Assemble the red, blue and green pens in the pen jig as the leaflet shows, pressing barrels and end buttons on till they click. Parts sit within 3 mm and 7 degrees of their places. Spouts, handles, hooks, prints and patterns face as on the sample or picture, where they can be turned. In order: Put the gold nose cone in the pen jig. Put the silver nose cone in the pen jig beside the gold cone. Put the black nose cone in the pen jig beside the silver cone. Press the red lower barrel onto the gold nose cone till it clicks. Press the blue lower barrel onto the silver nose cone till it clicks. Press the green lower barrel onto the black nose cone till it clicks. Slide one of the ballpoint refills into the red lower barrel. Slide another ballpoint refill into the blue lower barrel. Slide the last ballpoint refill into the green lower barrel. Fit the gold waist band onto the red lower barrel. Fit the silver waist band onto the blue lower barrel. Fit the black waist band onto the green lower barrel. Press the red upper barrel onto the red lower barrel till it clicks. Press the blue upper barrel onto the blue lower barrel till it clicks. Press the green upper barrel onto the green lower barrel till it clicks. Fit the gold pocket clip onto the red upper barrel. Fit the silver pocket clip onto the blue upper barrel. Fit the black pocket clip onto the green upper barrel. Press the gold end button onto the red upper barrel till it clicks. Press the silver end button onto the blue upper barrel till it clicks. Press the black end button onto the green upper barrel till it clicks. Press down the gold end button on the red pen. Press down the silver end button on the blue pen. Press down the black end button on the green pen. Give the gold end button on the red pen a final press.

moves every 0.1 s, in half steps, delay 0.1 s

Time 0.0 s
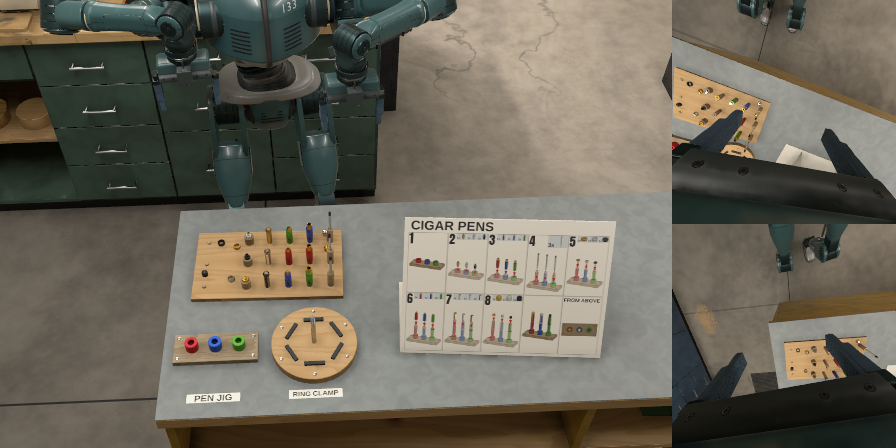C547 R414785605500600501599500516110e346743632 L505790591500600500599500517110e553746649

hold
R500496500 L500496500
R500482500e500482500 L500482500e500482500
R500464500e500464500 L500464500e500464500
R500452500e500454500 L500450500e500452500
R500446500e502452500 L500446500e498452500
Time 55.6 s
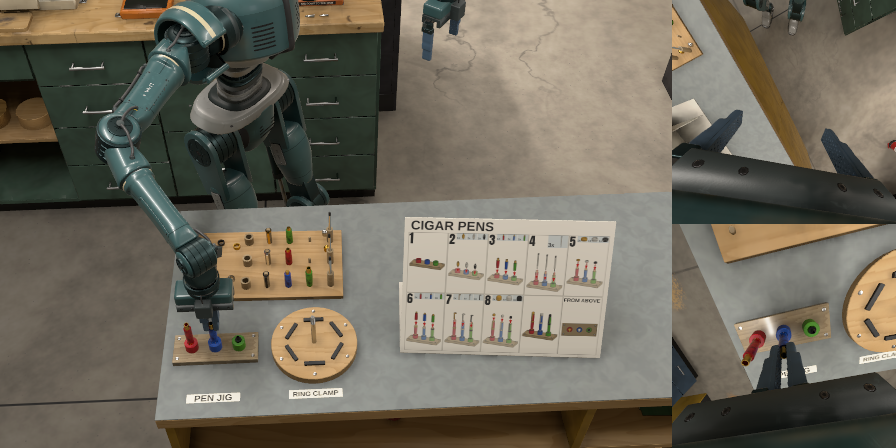C547 R429839491499600500600501503009e389762548 L557770636500600500558500581110e551726710

R500500502500500498513
hold
hold
R500500498
R500498498
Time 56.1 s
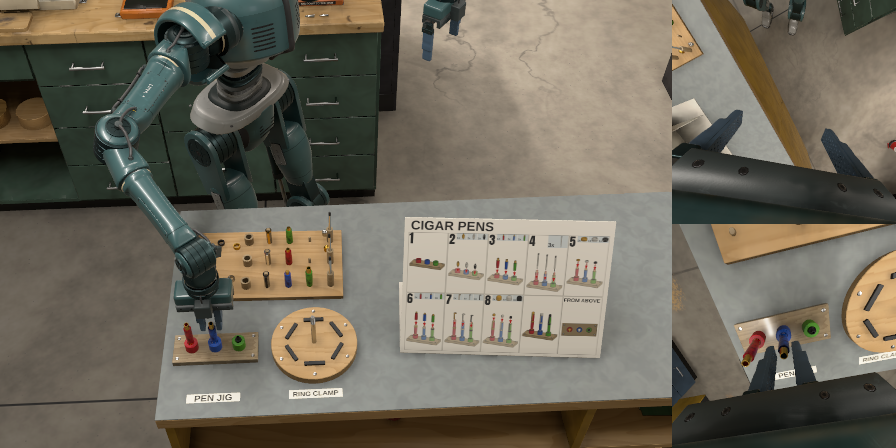C547 R429839491500600500600500504022e388762549 L557770636500600500558500581110e551726710

R500492500
R502482502
R507468507
R518456515
R539460533
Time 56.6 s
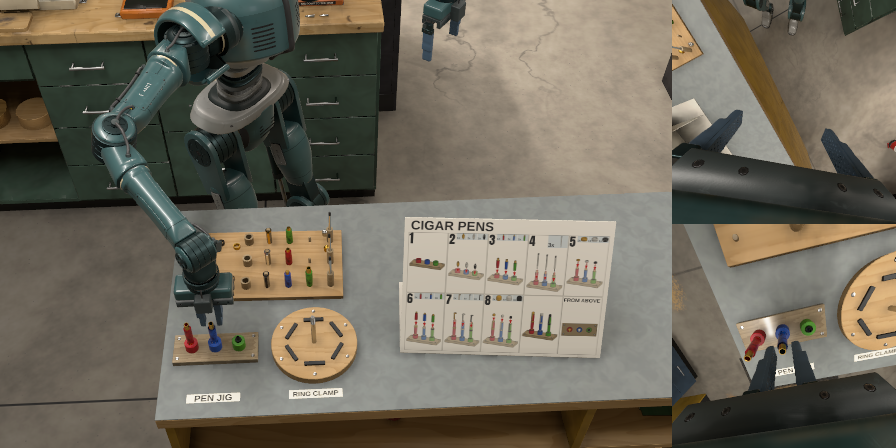C547 R430834492500600500600500504022e387761549 L557770636500600500558500581110e551726710

R561470551
R575486561
R580496566500502500500e522492491 Le498500500
R582504570
R582506570
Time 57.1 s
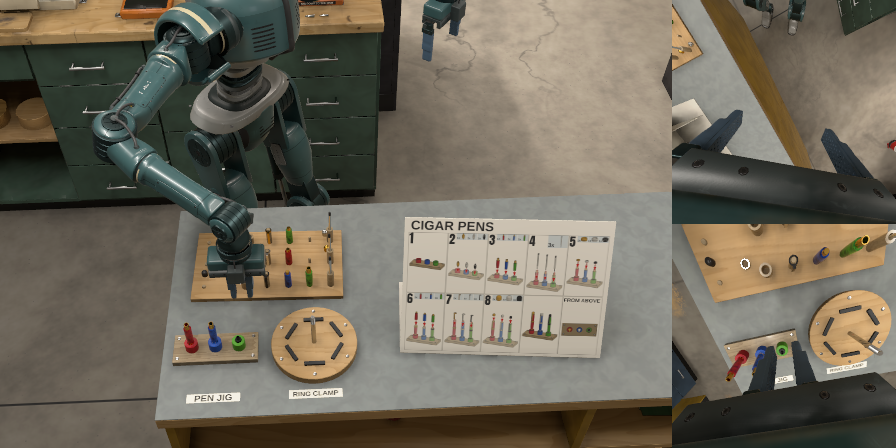C547 R448829506500600500600500503022e388759549 L557770636500600500558500581110e551726710

R582508570502500500500
R582510570502502500500
R582514568
R578520566
R566526555e557502489
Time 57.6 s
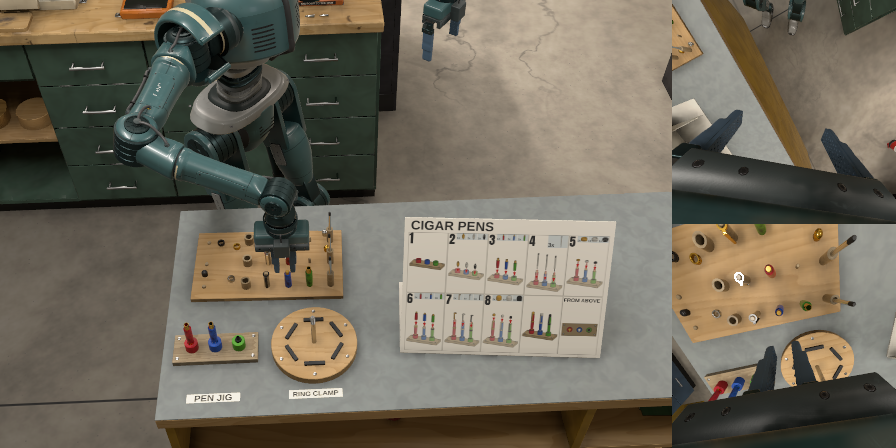C547 R469832524499600500600501502022e399759545 L557770636500600500558500581110e550726710

R552532543e546502491
R532530528
R516524515
R506514503
R502508500
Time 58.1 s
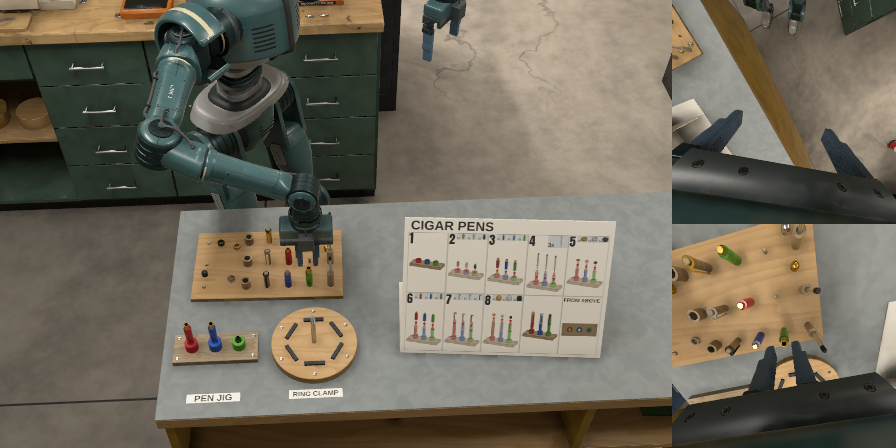C547 R479839532499600500600501502022e409760544 L557770636500600500558500581110e550726710

R500504500
hold
hold
hold
R500508500
R500518500
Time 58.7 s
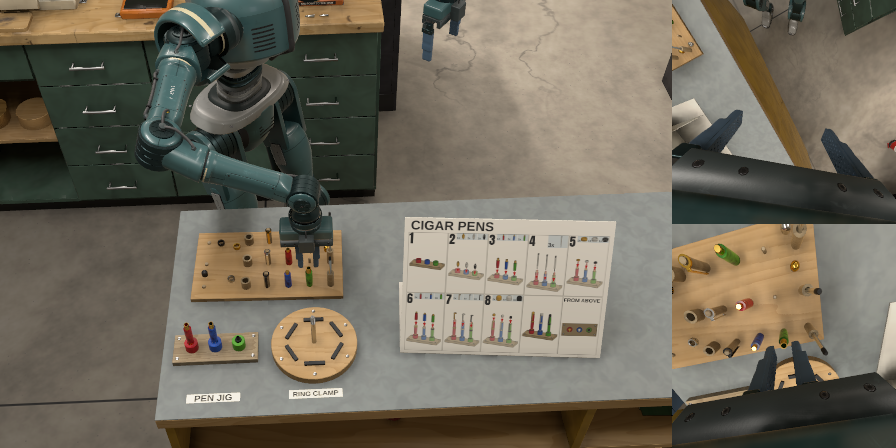C547 R479840532500600500600500502022e410760544 L557770636500600500558500581110e550726710

R500526500
R500528500
R500522500
R500514500
hold
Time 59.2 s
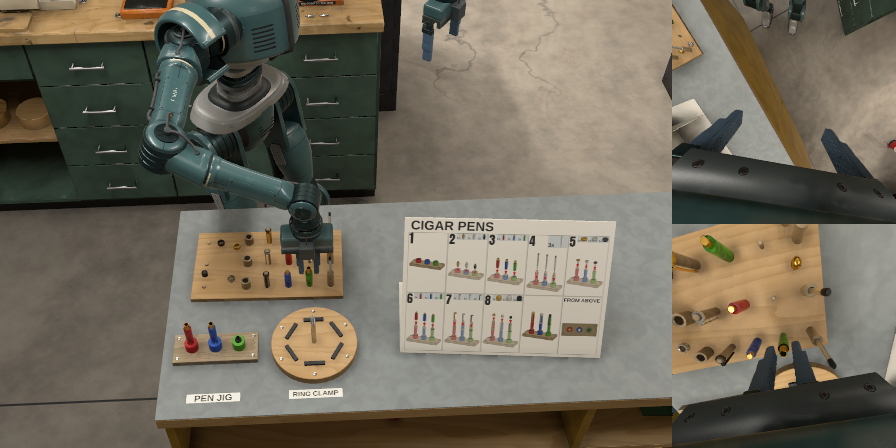C547 R479846532500600500600500502022e411763544 L557770636500600500558500581110e550726710

hold
R500500500500500500478
hold
hold
hold
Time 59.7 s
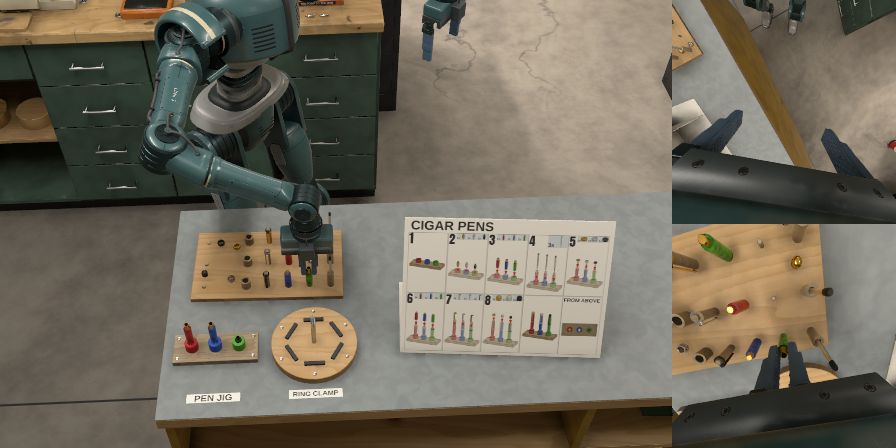C547 R479846532500600500600500502010e411763544 L557770636500600500558500581110e550726710

hold
hold
hold
hold
R500492500
R498480498
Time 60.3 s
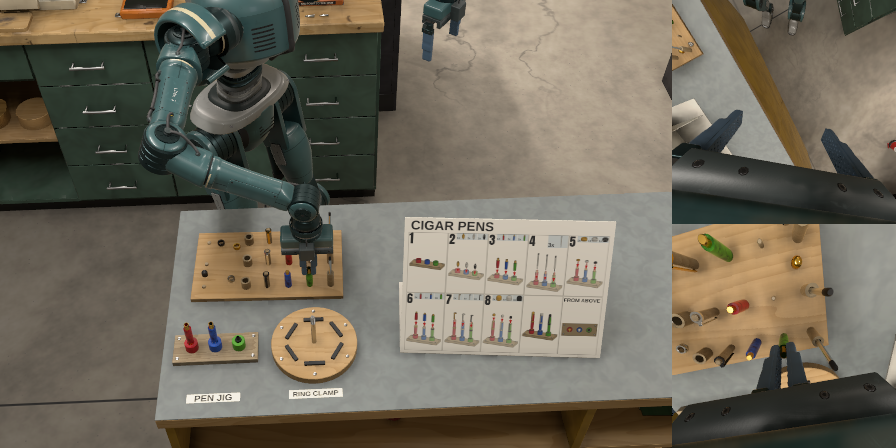C547 R479846532499600500600501502009e411763544 L557770636500600500558500581110e550726710

R493458493
R486442486
R469436466
R452442447
R438456431
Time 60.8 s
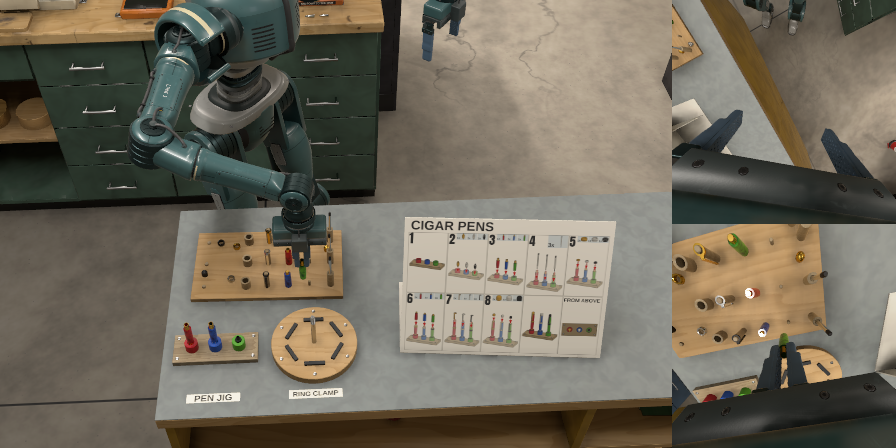C547 R474834527500600500600500502009e406759544 L557770636500600500558500581110e550726710

R430470420
R425482417500498502500
R427488417e472494508
R427496417
R428502419
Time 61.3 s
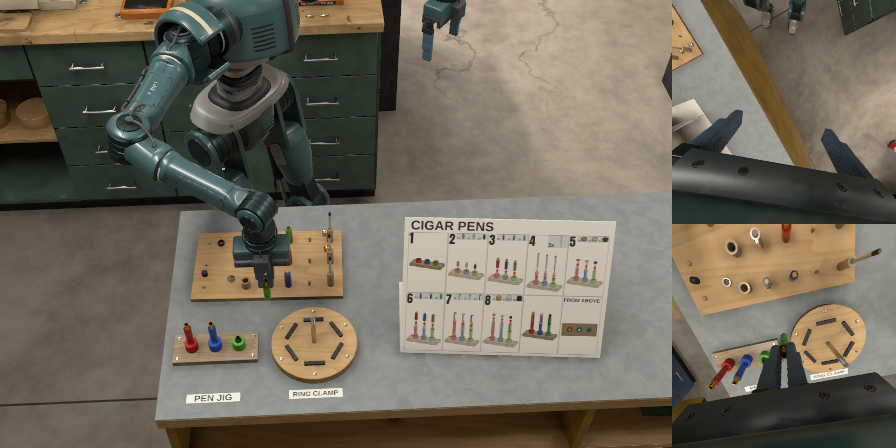C547 R456827507499600501600501503009e395758546 L557770636500600500558500581110e551725710

R435512428
R447518441498498500500
R466522462
R483522481
R495516493
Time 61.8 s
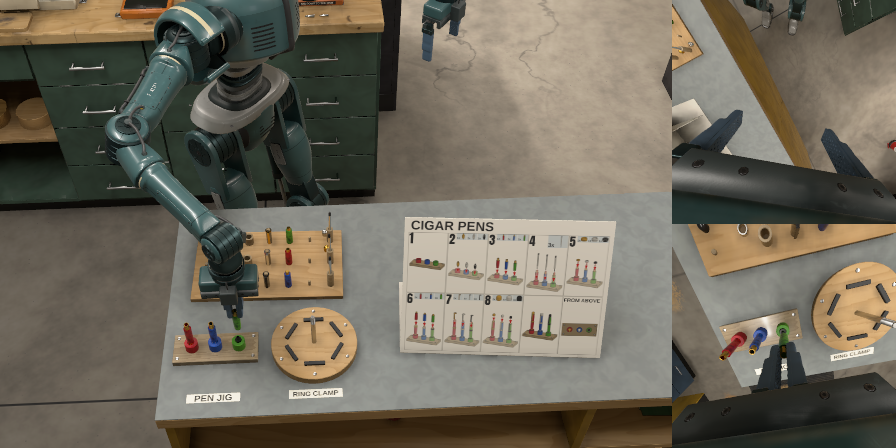C547 R442831492500600500600500504009e394759547 L557770636500600500558500581110e551725710

R498510498
hold
hold
R502500500
hold
hold
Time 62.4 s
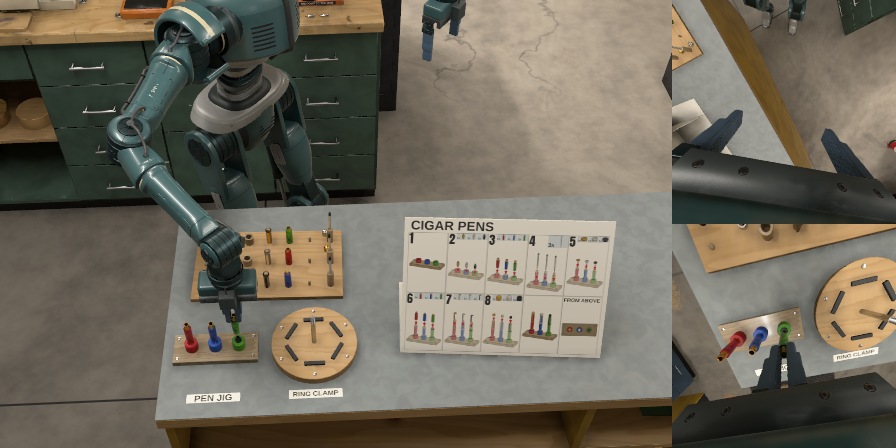C547 R442833491500600500600500504009e395760546 L557770636500600500558500581110e551725710

hold
R500512500
R500522500
R500522500
R500516500
R500510500
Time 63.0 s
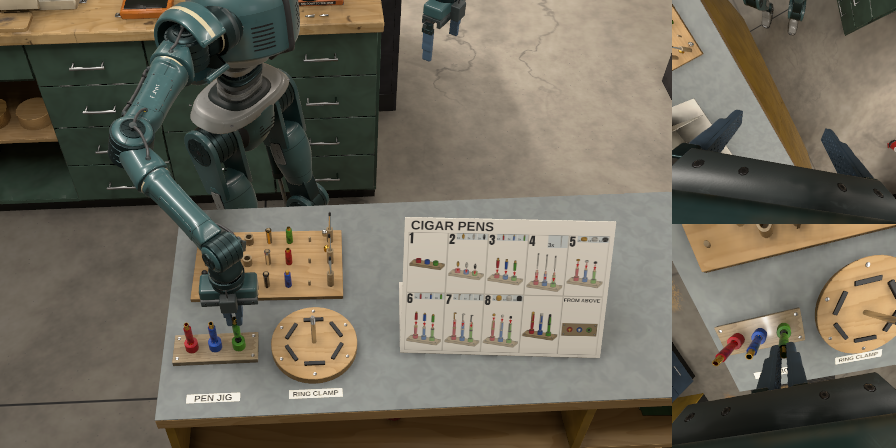C547 R442836491499600500600501504009e396761546 L557770636500600500558500581110e551725710

R500508500
R500510500
R500514500
R498520502
R498526502
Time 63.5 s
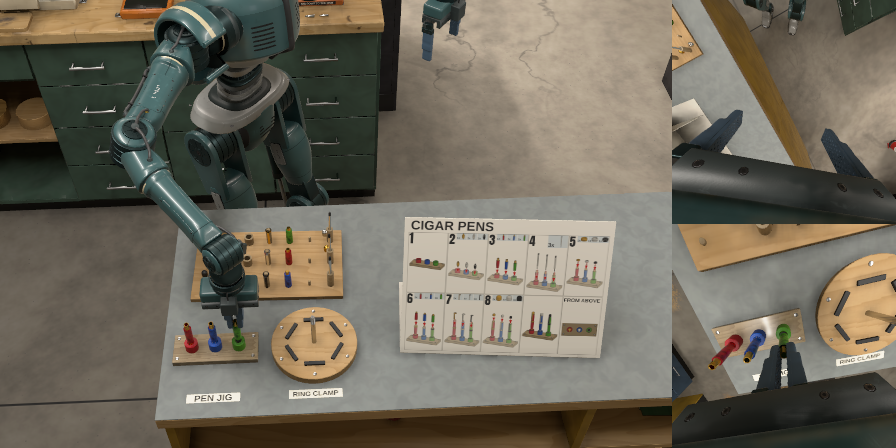C547 R442838491500600500600500504009e396762546 L557770636500600500558500581110e551725710

R498532502
R498530500
R498530500
hold
R498530502
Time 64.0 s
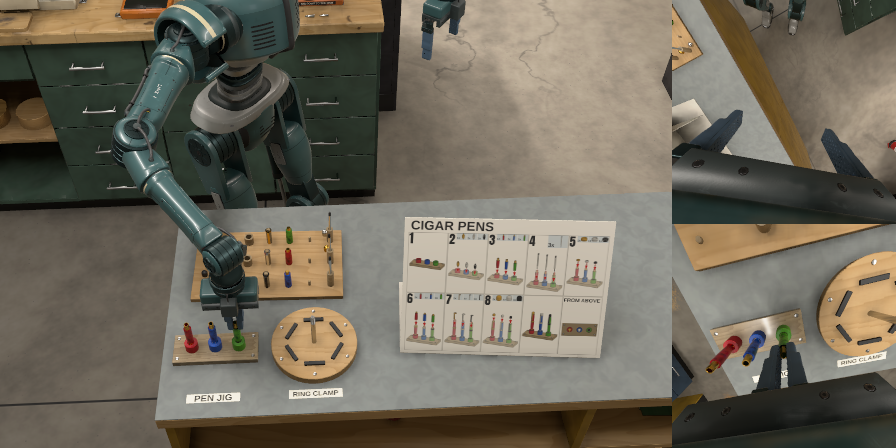C547 R442839491500600499600500503009e397762546 L557770637500600500558500581110e551725711

hold
R498528502
R498516500
R498502500
R500500500
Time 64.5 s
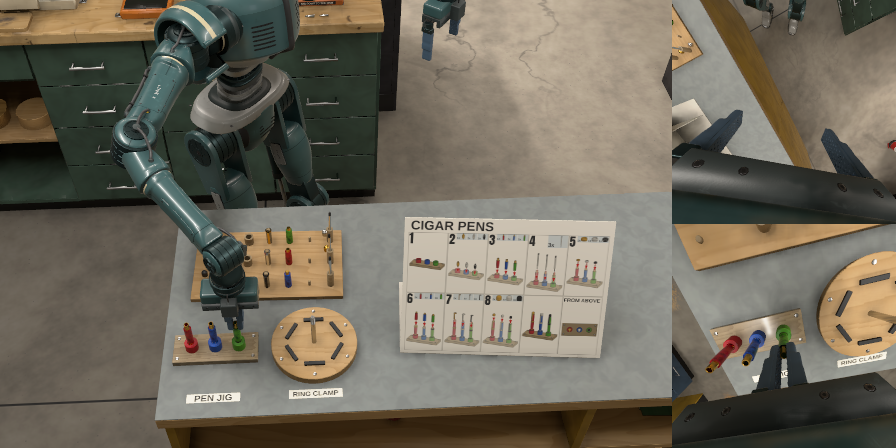C547 R442839491499600499600501503009e397762546 L557770636500600500558500581110e551725711

R500498502500500500513
R500498502500500500500
hold
hold
hold
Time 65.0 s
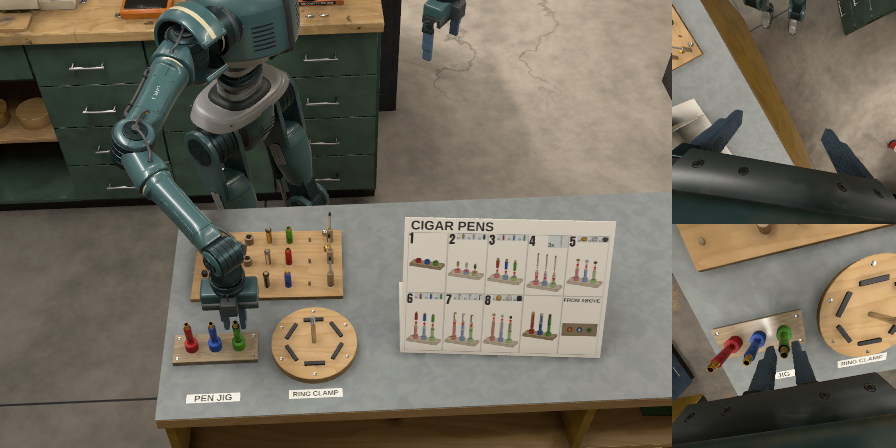C547 R442839491499600500600501504022e396762546 L557770636500600500558500581110e551725710

R500492500
R502482500500500500496
R507466505
R516454515
R537450533
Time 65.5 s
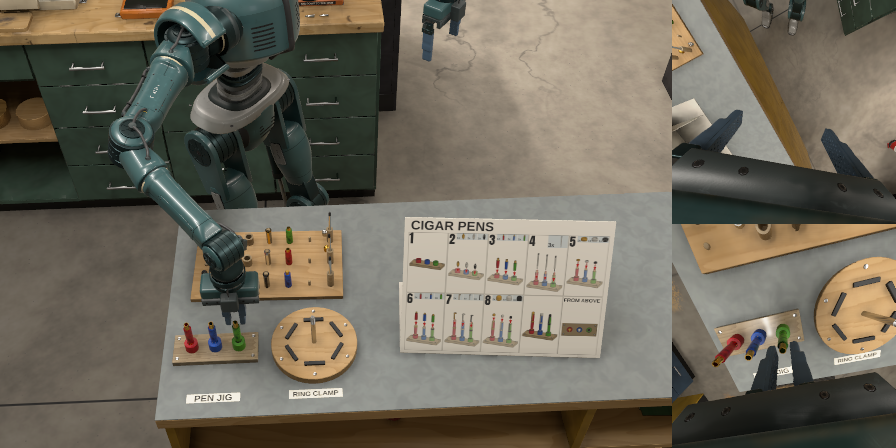C547 R443834492499600500600501504018e396761546 L557770636500600500558500581110e551725710

R557456548e504480499 Le498500500
R571470560500502500500 Le500508498
R578480566
R582490568
R582492568
